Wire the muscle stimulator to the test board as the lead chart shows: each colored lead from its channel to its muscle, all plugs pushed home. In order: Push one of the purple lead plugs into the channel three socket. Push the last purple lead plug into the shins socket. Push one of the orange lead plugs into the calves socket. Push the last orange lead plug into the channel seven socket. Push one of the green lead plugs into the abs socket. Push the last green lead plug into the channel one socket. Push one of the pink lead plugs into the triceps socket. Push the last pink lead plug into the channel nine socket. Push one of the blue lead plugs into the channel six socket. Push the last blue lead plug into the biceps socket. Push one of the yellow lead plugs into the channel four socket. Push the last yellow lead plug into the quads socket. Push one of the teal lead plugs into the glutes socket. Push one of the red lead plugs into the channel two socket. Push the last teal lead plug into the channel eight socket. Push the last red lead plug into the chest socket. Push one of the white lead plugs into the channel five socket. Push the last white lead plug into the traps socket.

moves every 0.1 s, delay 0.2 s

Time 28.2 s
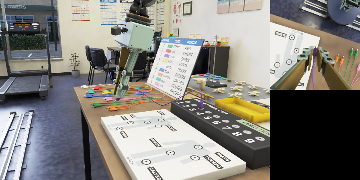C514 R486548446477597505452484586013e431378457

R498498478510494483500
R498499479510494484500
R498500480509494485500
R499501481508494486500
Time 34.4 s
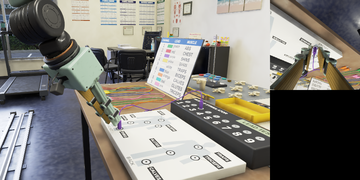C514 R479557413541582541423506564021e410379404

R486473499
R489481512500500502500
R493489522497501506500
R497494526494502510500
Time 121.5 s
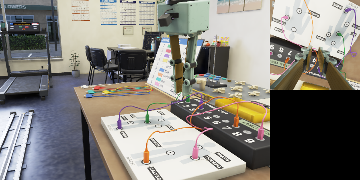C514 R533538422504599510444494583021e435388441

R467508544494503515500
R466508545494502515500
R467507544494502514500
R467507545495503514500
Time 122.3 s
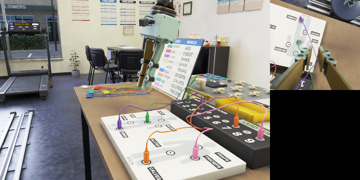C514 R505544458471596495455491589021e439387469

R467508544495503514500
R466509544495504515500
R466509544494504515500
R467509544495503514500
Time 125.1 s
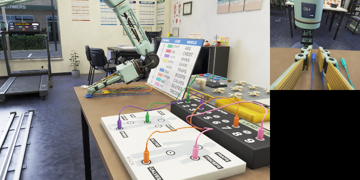C514 R445572535412542480478500598021e455440529

R500506500
R500502500
hold
R500500500500500500480
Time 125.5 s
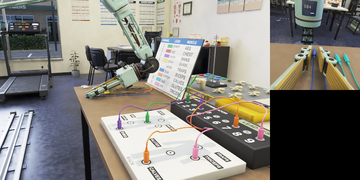C514 R444575535412542480478500597021e455443530

hold
hold
hold
hold
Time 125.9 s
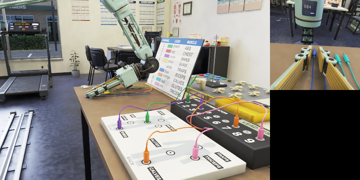C514 R444575535411542480478500597013e455443530

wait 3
R501493499
R503483498
R505468496501500499500
R507457494501500498500
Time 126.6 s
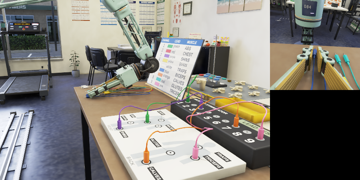C514 R445574534411542480478500597012e455441529

R511449490502499495500
R514447487503498492500
R519449482504498490500
R525453477504498489500
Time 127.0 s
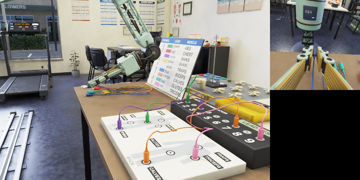C514 R448556531414548481477499597012e449420524

R531461473504498489500
R534469469504497489500
R536479466504497489500
R538487465504497488500
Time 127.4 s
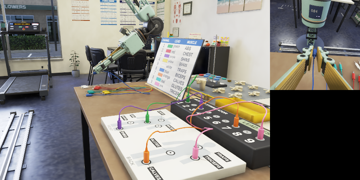C514 R459537521424562483475496597012e443399513

R539493464504497488500
R540495464504497487500
R540497464503497486500
R539497464503497486500
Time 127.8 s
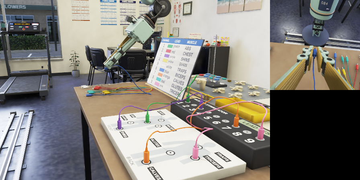C514 R475532507435575485471494596012e441392502

R538497464504497486500
R539498463504497486500
R539498464504498486500
R539498464504498486500
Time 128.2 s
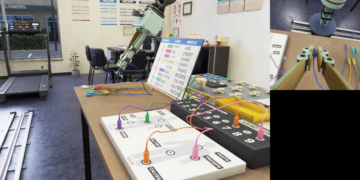C514 R490531492449585489467493594012e439387490

R538498463504498486500
R538499463505498486500
R538499464504498485500
R539499463504497485500
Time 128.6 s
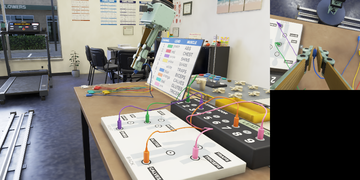C514 R506529477464593494464493593012e438385479

R539499463504497485500
R539500462505498486500
R538500463505499486500
R538500463504498485500
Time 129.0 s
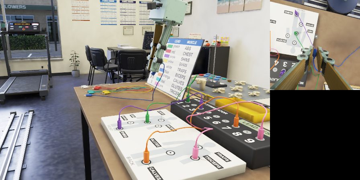C514 R522529461482598499459493591012e437384467

R538500463504498485500
R538501462504498485500
R538502462505498486500
R539503463505499486500
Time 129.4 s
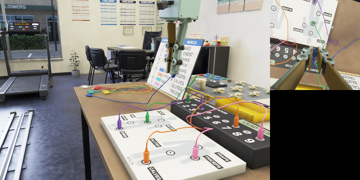C514 R537528446499600506456494590012e437386456

R539504463505499485500
R538507463505498485500
R537514463505498485500
R536521465505499485500
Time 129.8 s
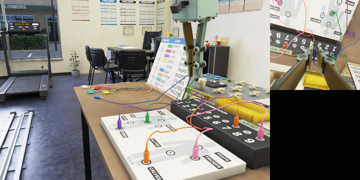C514 R553529431515598513453496588012e439393444

R529531472504499486500
R520536480504499487500
R511537489502500491500
R503533496
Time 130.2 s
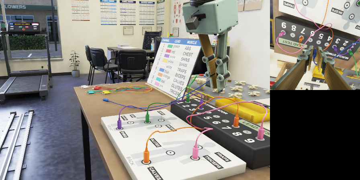C514 R566538418530593520450498586012e442404432

R500525500
R499517501
R500508501500500499500
hold
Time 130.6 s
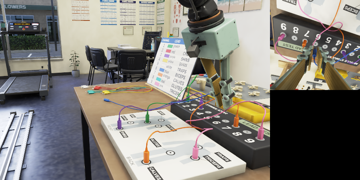C514 R567550416536591521450500586012e444408430

R500501500500500500500
hold
hold
R500504500
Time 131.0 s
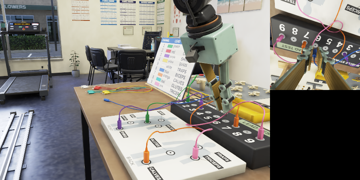C514 R567551416536591521450500586012e444409430

R500506501
R500508501
R500507500
R500506500
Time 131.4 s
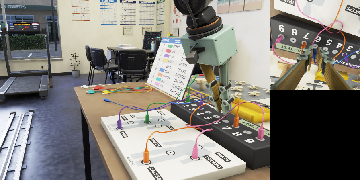C514 R567553416536591521450500586012e444410430

R500506500
R500504500
R500505500
hold
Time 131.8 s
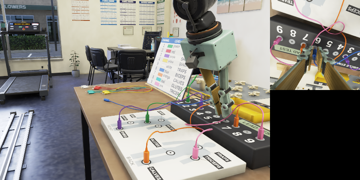C514 R567555416536591521450500586012e445411430

hold
hold
R499505500
R499508500
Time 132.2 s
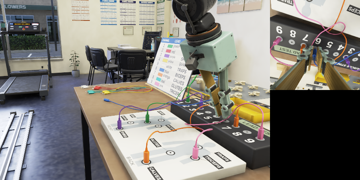C514 R567556416537591521450500586012e445411430

R499511500
R499511500
R499512500
R499513500
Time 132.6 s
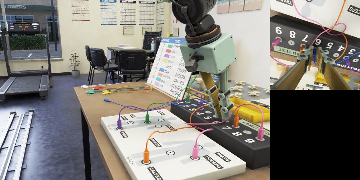C514 R567557416537590521450500586012e445412429

hold
hold
R499503500
R500499500
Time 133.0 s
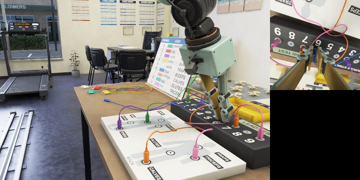C514 R567558416538590521450500586012e446413429

hold
hold
R499499500500500499510
R500499500500500500508
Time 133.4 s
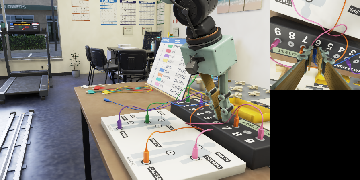C514 R567558416536591521450500586012e446413430

hold
hold
R499500500
R497493498
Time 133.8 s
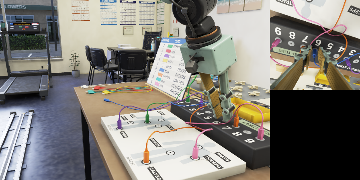C514 R567558416536591521450500586021e446413430

R494484496
R489471493
R484461492
R477457497
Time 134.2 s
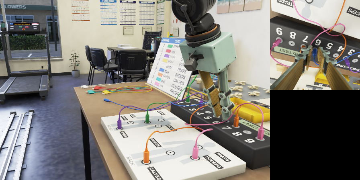C514 R566554415536591521450500587021e443407429

R471461505501500502500
R467473517501502505500
R465485527501504509500
R466496536501506514500
